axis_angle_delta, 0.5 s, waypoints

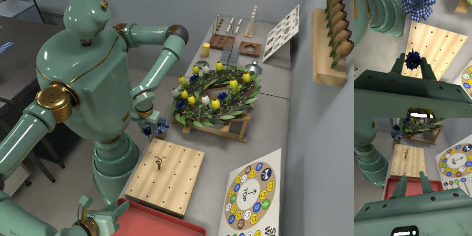R 391 -437 253, 13 81 -57, 91 13 39, 34. L 313 -83 166, 0 -1 -100, 100 1 0, 41. Base. Camera 661 -641 971, -24 62 -75, 94 34 -1

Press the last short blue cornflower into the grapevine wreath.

right position: 0.0 0.0 0.0; rotation: -0.98 0.15 -0.11 0.1
left position: 2.1 5.9 8.0; rotation: 0.26 -0.80 -0.55 1.8; gripper: 3.6
